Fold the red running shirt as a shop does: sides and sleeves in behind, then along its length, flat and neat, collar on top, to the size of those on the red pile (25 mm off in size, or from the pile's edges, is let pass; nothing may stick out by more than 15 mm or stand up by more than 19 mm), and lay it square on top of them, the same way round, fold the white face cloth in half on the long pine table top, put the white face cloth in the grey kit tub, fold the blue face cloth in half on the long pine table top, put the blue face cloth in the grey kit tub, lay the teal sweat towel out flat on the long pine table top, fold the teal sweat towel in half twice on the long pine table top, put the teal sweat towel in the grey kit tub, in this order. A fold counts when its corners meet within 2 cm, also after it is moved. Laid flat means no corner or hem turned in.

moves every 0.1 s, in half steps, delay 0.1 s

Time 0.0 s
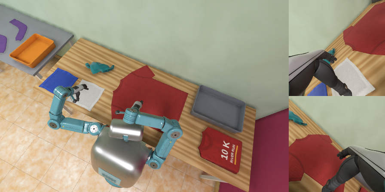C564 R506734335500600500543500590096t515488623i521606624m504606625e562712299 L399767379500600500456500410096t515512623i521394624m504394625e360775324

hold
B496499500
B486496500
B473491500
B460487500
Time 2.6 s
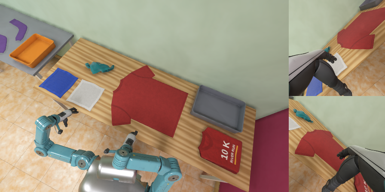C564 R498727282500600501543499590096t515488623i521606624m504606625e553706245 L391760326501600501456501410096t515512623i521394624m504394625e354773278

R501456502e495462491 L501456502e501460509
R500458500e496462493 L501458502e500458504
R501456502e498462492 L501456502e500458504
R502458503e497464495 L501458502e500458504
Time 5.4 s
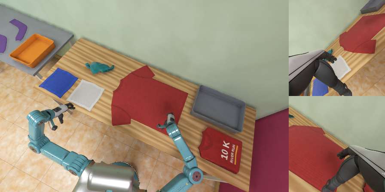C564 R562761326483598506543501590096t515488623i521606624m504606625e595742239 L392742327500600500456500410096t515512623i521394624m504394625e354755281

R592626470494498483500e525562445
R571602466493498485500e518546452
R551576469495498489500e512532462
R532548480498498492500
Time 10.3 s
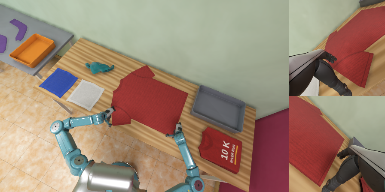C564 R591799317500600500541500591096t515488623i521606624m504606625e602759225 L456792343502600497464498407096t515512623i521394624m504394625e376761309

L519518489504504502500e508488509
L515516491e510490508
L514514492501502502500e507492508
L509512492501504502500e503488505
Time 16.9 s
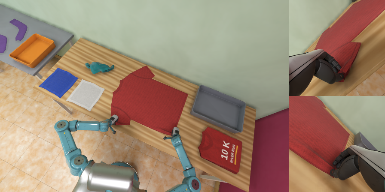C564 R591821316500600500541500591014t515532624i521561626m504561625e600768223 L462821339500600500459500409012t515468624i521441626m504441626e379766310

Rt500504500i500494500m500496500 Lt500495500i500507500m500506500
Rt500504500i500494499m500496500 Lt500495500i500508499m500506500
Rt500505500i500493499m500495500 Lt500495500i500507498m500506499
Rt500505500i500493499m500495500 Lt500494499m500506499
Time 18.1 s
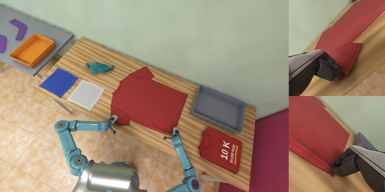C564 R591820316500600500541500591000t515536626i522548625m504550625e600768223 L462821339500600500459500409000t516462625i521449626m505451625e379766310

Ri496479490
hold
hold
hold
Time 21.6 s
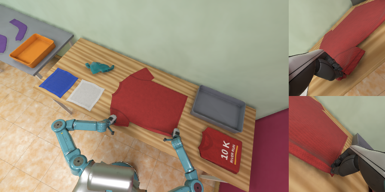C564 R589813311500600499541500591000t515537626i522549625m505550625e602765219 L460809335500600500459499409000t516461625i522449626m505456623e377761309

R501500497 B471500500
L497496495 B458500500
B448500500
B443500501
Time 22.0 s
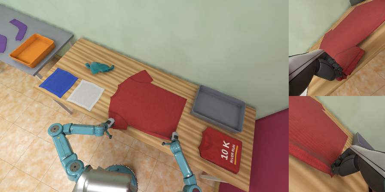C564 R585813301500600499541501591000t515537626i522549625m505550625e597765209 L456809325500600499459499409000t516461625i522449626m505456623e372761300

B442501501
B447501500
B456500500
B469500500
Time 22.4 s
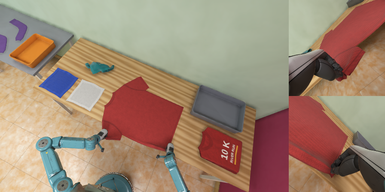C564 R573813279500600500541500591000t515537626i522549625m505550625e586765187 L444809303500600500459500409000t516461625i522449626m505456623e361761277

B483500500
hold
hold
hold
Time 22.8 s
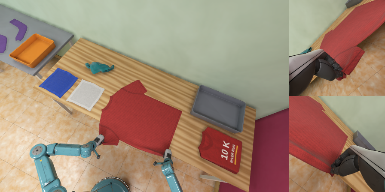C564 R569813271500600500541500591000t515537626i522549625m505550625e583765179 L440809295500600500459500409000t516461625i522449626m505456623e357761269

hold
hold
hold
hold
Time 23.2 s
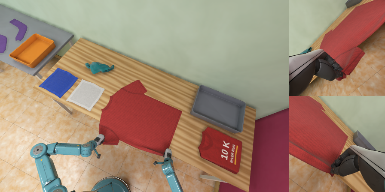C564 R570813272500600499541500591000t515537626i522549625m505550625e583765180 L441809295500600500459499409000t516461625i522449626m505456623e357761269

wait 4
L501498502
R501498502498500501500 L502494503498500501500
R502498503497500502500 L502488508497500502500
R503496505497500502500 L503484510497500502500
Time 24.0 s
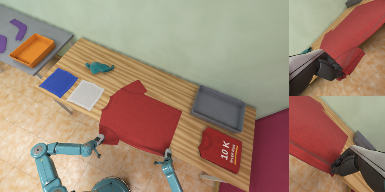C564 R570813272500600499541501591000t515537626i522549625m505550625e583765180 L441808296499600499459499409000t516461625i522449626m505456623e357760270

R504496507495500503500 L507478515494500501500
R505494509492500502500 L510474520492500502500
R505494511490500503500 L514468527491500505500
R506494513491500505500 L514466531491500505500
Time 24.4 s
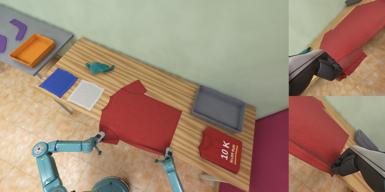C564 R571812273498600494541506591000t515537626i522549625m505550625e582764182 L442803299497600494459494409000t516461625i522449626m505456623e360759272

R506494513491500505500 L516462535490500503500
R506492513490500503500 L517460536490500503500
R507492515490500503500 L519460540489500505500
R508492516490500503500 L520458544489500505500
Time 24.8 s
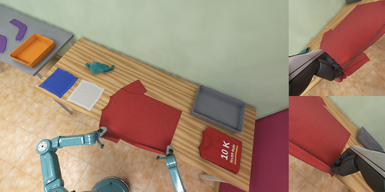C564 R572810275494599487540514590000t515537626i522549625m505550625e580763187 L446795306494599487460486410000t516461625i522449626m505456623e366757276

R508492516489502505500 L523458549491500505500
R507494515489502505500 L522460552491500505500
R507494515491500505500 L524466551491500505500
R508494516491500505500 L524472551490500503500
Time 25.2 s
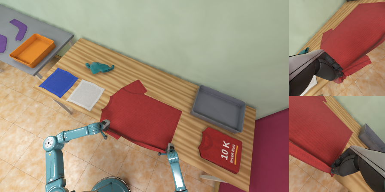C564 R573809278491597479540523589000t515537626i522549625m505550625e578761194 L450787316491597479460477411000t516461625i522449626m505456623e376754281

R508496516490500503500 L525478553492500502500e554478516
R506496517492500502500 L523480554493500504500
R508496516492500502500 L522484552493500504500
R508498516492500502500 L522488548495500503500
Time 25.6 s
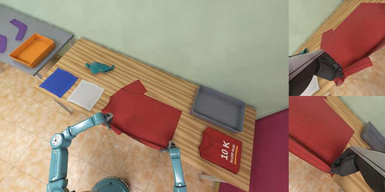C564 R574808282488596474540529587000t515537626i522549625m505550625e574760200 L455782327488595473461470413000t516461625i522449626m505456623e388749285

R506498513495500503500 L518492541497500502500
R503498510497500502500 L514494531497500502500
R504498507 L510498520
L506500513498500501500
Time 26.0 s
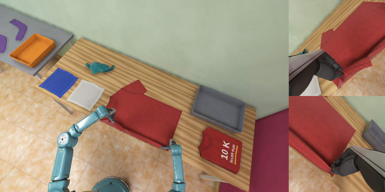C564 R575807284486594470539533586000t515537626i522549625m505550625e571758205 L459780335486594469461466414000t516461625i522449626m505456623e399746286

R501500502498500501500 L502500508
hold
hold
R500500500
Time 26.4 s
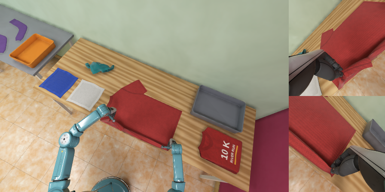C564 R576807285485594469539534586000t515537626i522549625m505550625e570758206 L459780336486594468461465415000t516461625i522449626m505456623e402746286

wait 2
L499500498 B501500500
R498500497 L498500497
R497500495 L498500497 B502500500
R498500492 L499500494 B504500500
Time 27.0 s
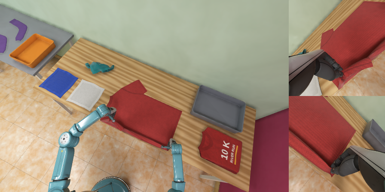C564 R575807284486594469539534586000t515537626i522549625m505550625e570758206 L459780336486594469461466414000t516461625i522449626m505456623e402746287

R498500492 L497500490 B505500500
R497502490 L495500491 B506500500
R493500488 L493498488 B507500500
R492500486 L493500485 B507500500
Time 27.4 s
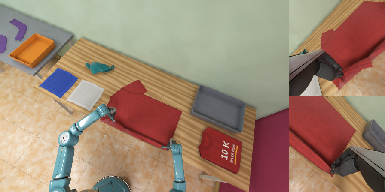C564 R576807285486594469539534586000t515537626i522549625m505550625e573759206 L459780336486594469461466414000t516461625i522449626m505456623e401746288

R491500485 L492502484 B508500500
R491498482 L491500482 B509500500
R491500482 L490500480 B511500500
R490502480 L489500478 B512500500
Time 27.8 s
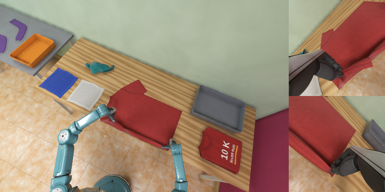C564 R575807285486594469539534586000t515537626i522549625m505550625e576759206 L459780336486594469461466414000t516461625i522449626m505456623e399747291

R488500477 L489500478 B512500500
R489500474 L488500477 B512500500
R489500474e514496477 L487500475 B513500500
R487500475 L486500473e474498495 B514500500
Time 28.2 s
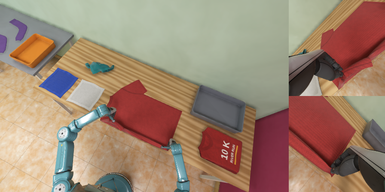C564 R575807284486594469539534586000t515537626i522549625m505550625e581760206 L459780336486594469461466414000t516461625i522449626m505456623e396748296

R486500473 L486500473 B515499500
R487500471 L487498471 B516499500
R487500471 L487500471 B516500500
R485500472 L485502472 B516500500
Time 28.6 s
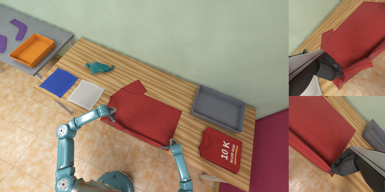C564 R576807284486594469539534586000t515537626i522549625m505550625e587760207 L459780336486594469461466414000t516461625i522449626m505456623e394748300

R483500468 L484500470 B516500500
R485500467 L485498467 B516500500
R486500469 L485500467 B517500500
R484500470 L483502468 B517500500
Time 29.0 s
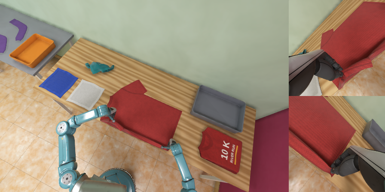C564 R576807284486594469539534586000t515537626i522549625m505550625e592760208 L459780336486594469461466414000t516461625i522449626m505456623e392749305

R483500468 L484500470 B517500500
R485500467 L486498469 B517500500
R485500467 L485498467 B517500500
R486500469 L484500470 B517500500
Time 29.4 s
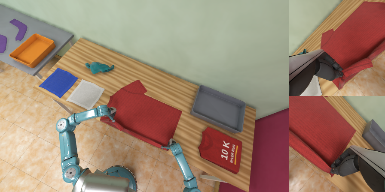C564 R575807284486594469539534586000t515537626i522549625m505550625e597760209 L459780336486594469461466414000t516461625i522449626m505456623e390750310

R484500470 L484500470 B517500500
R486500469 L486500469 B516500500
R486500469 L486500469 B516500500
R484500470 L485500472 B516500500
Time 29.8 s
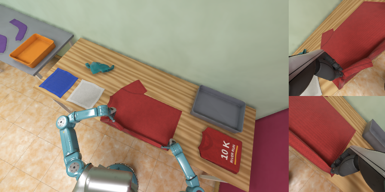C564 R575807284486594469539534586000t515537626i522549625m505550625e602760211 L459780336486594469461466414000t516461625i522449626m505456623e389750315

R486500473 L486500473 B515499500
R487500475 L486502473e480492491 B514499500
R488500472e504492484 L488500472 B514500500
R489500474 L487498475 B513500500
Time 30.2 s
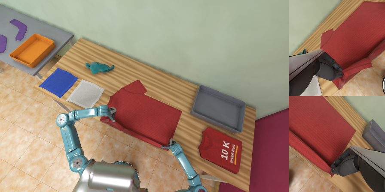C564 R576807284486594469539534586000t515537626i522549625m505550625e606760213 L459780336486594469461466414000t516461625i522449626m505456623e388750319

R489500478 L489500478 B512500500
R489500478 L489500478 B512500500
R490500480 L490500480 B511500500
R490500483 L491500482 B510500500
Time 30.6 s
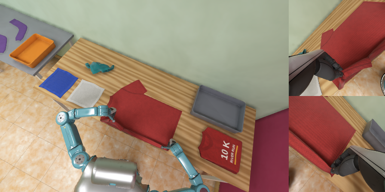C564 R576807284486594469539534586000t515537626i522549625m505550625e609759214 L459780336486594469461466414000t516461625i522449626m505456623e387749322

R491500482 L491500482 B509500500
R492500484 L492498484 B508500500
R494500487 L494500487 B507500500
R495500489 L494500490 B506500500
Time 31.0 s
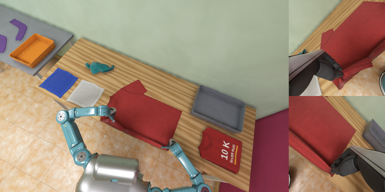C564 R575807284486594469539534586000t515537626i522549625m505550625e611759215 L459780336486594469461466414000t516461625i522449626m505456623e387749324

R495500489 L495500491 B505500500
R495500491 L496500493 B504500500
R497500495 L497500495 B503500500
L498500497
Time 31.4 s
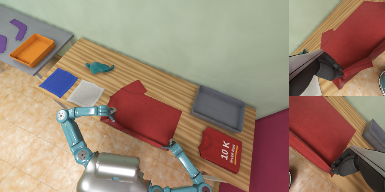C564 R575807284486594469539534586000t515537626i522549625m505550625e612759216 L459780336486594469461466414000t516461625i522449626m505456623e387749326

R499500498
hold
hold
hold
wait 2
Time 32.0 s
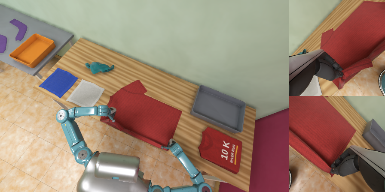C564 R575807284486594469539534586000t515537626i522549625m505550625e612759216 L459780336486594469461466414000t516461625i522449626m505456623e386749326

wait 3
R501500502498500501500 L503500505
R502500503 L505500511498500501500
R502500508495500503500 L509502523495500503500
R505500511492500502500 L514502534490500503500
R507502515489500505500 L520506544489500505500
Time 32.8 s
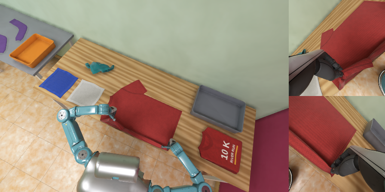C564 R576807285485593467538536585000t515537626i522549625m505550625e612759217 L460780338485593467462464415000t516461625i522449626m505456623e388749327

R508504516489500505500 L523508549490500506500
R508504516487500506500 L524508551490500506500
R508502516487500506500 L524508551489500505500
R508504516487500506500 L521512550487500506500
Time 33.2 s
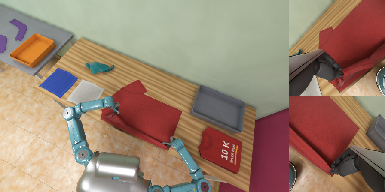C564 R577808288482590460537544582000t515537626i522549625m505550625e611760223 L464782348481589459463455418000t515461625i522449626m505456623e397750332

R508506516487500506500 L521516550487500506500
R509506518487500506500 L523520549489500505500
R508508516487500506500 L522526548490500506500
R508510516489500505500 L521534546490500506500
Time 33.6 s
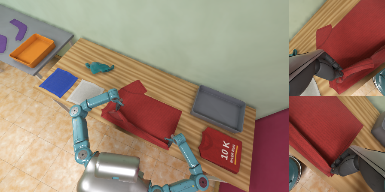C564 R578809291478584451535554577000t515538626i522549625m505550625e610761229 L469785358478584451465446423000t515460625i522449626m505456623e407751335

R507512515489500505500 L521540543490500506500
R507512515489500505500 L518538538489500505500
R505510511490500503500 L514532531492500502500
R502506508495500503500 L509524523495500503500
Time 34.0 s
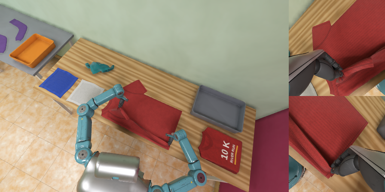C564 R580810294475580445533561572000t515538626i522549625m505550625e608762235 L473791366475579444467439428000t515460625i522449626m505456623e418753338

R502504503497500502500 L506516513
R501502502 L503506505
hold
hold
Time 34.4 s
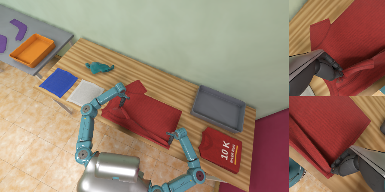C564 R580812295473576441531564570000t515538626i522549625m505549625e607762237 L474795370473577441469436430000t515460625i522449626m505456623e422754338

hold
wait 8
R501500502 L502504503
R502502503 L504508507
R502502503502500499500 L505518511
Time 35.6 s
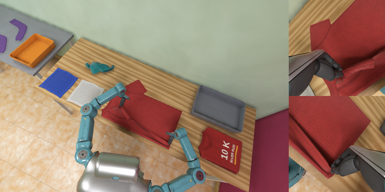C564 R580812295474577441532564570000t515538626i522549625m505549625e607762237 L474795370474577442468436430000t515460625i522449626m505456623e422754338

R501504506 L505524516502500499500
R501504506503500498500 L508530516503500498500
R503504505503500498500 L509532518503500498500
R503504505503500498500 L508534516504500500500e509504499
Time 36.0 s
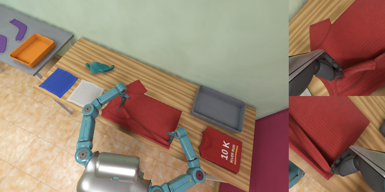C564 R581812296474577442532563570000t515538626i522549625m505549625e607763237 L476799373474577442468437430000t515460625i522449626m505456623e425756338

R504504507504500500500 L507534515506500499500
R503506505506500499500 L506534513505500497500
R503506505 L505536511505500497500
R503506505503500498500 L505532509505500497500
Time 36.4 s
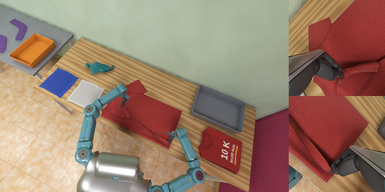C564 R581813298475580445533560573000t515538626i522549625m505549625e607763236 L477808376475580445467439428000t515460625i522449626m505456623e426757338

R501504506505500497500 L504530507505500497500
R501504502 L503522505
R500502500 L501514502
L500508500
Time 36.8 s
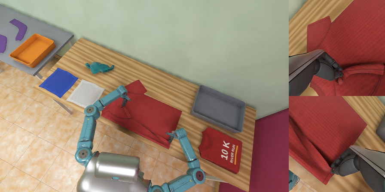C564 R582814299476582448534558574000t515538626i522549625m505550625e607763236 L478814378476582447466442426000t515460625i522449626m505456623e426760338

hold
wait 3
Rt503530487i497483492m500494496 Lt503475488i497519491m500502498
Rt502512494i499498498m499505499 L500498500t501491495i498501498m499490501
Rt501491499i500516500m499518501 Lt500511500i499487501m499480503
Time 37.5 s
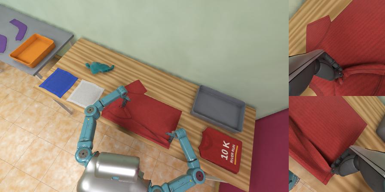C564 R582815299476582447534558574000t515538626i522549625m505550625e607763236 L478815378476582447466442426000t515460624i522449626m505455623e426761338

Rt501483499i499521500m500515500 Lt501518501i500482501m499477503
Rt501481500i499520499m500517501 Lt502521501i500480499m500484501
Rt500489500i499511500m500509501 Lt500511500i500489499m500491500
Rt500497500i500503500m500505501 Lt500503500i500496499
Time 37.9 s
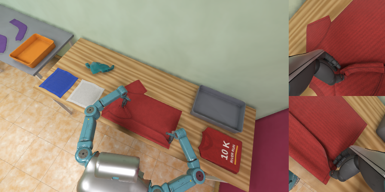C564 R582815299476582447534558574028t515525624i521569625m504567625e607763236 L478814378476582447466442426027t515475625i521432626m504432625e426761338

hold
Li500501500
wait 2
R500498500
L500498500
R501496502 L500496500
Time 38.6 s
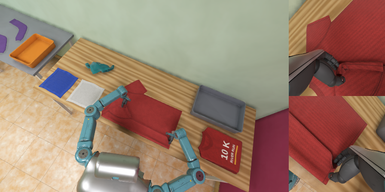C564 R582814299476582447534558574035t515522624i521572625m504572626e607763236 L478815378476582447466442426034t515478625i521429625m504429625e426761338

R501496502 L501496502
R501494502 L501496502
R501494502 L501494502
R502492503 L502492503
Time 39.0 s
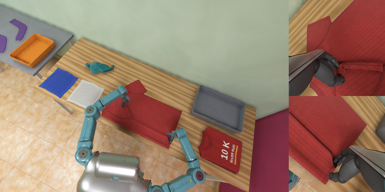C564 R582814299476582447534558574035t515522624i521572625m504572626e607763236 L478814378476582447466442426034t515478625i521429625m504429625e427760338

R500492504503500498500 L503490505503500501500
R501490506508500498500 L503490505508500498500
R504488507511500495500 L504488507511500495500
R506486510513500494500 L503486510515500493500
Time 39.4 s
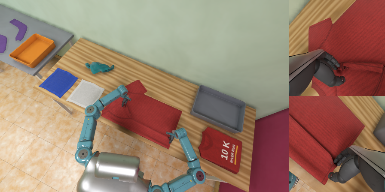C564 R582812300477583450534555576035t515522624i521572625m504572626e608762236 L479812379477583450466444424034t515478625i521429625m504429625e427759338

R508484514515500493500 L507484515516500492500
R508482516516500492500 L508482516516500492500
R507484515515500493500 L507484515512500493500
hold
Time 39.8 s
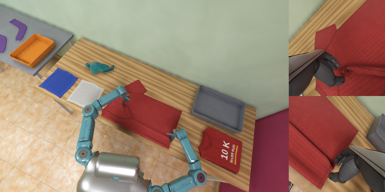C564 R584809302481588457536547580035t515522624i521572625m504572626e608761234 L480809382481589458464454419034t515478625i521429625m504429625e423759338

hold
hold
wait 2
R501500497
hold
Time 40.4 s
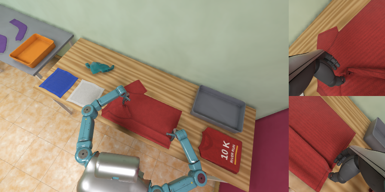C564 R584808304482591462537542583035t515522624i521572625m504572626e609761234 L481808383483591461462458418034t515478625i521429625m504429625e422759338

hold
hold
R500502500502500499500 L501500497503496501500t500505500i500495500m500495500
R501502497503500498500 L499500491504492500500t500510500i500489500m500489500
R500502493507500496500 L496500481509486499500
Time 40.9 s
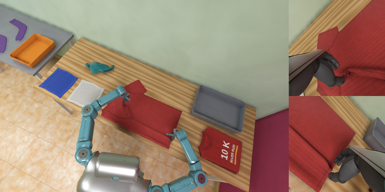C564 R585808304483591463538541583035t515522624i521572625m504572626e609761233 L481808383483591462464458416039t515480625i521426625m504426625e422759338

R500502493511500495500 L494500475512480497500t500506500
R500502493513500494500 L493502476512478497500
R500504493511500495500 L494502478512480497500
R499504494511500495500 L494502478512480497500
